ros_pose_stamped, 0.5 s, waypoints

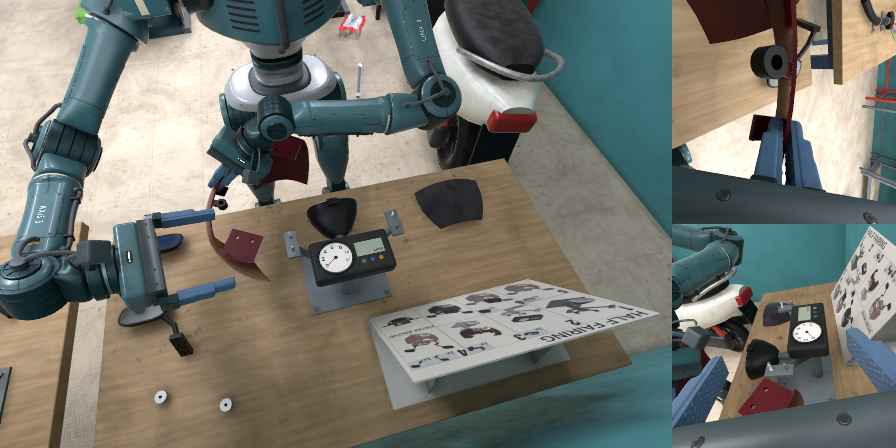R 509 -193 345, -11 94 -31, 99 12 -1, 110. L 295 -203 226, -4 -71 -71, -40 -64 66, 5. Base. Camera 749 -83 786, -45 15 -88, 29 96 1
right_pose: {position: {x: 0.5092, y: -0.1929, z: 0.3455}, orientation: {x: -0.542, y: -0.603, z: -0.386, w: 0.440}}
right_gripper: {position: 0.1100}
left_pose: {position: {x: 0.2951, y: -0.2026, z: 0.2257}, orientation: {x: 0.903, y: -0.195, z: 0.061, w: 0.378}}
left_gripper: {position: 0.0051}
base: {forward: 0.0000, left: 0.0000, turn_left: 0.000}

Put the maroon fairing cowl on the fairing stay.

right_pose: {position: {x: 0.5091, y: -0.1925, z: 0.3454}, orientation: {x: -0.542, y: -0.604, z: -0.386, w: 0.440}}
left_pose: {position: {x: 0.2362, y: -0.0896, z: 0.2646}, orientation: {x: 0.803, y: -0.461, z: -0.055, w: 0.375}}
left_gripper: {position: 0.0004}
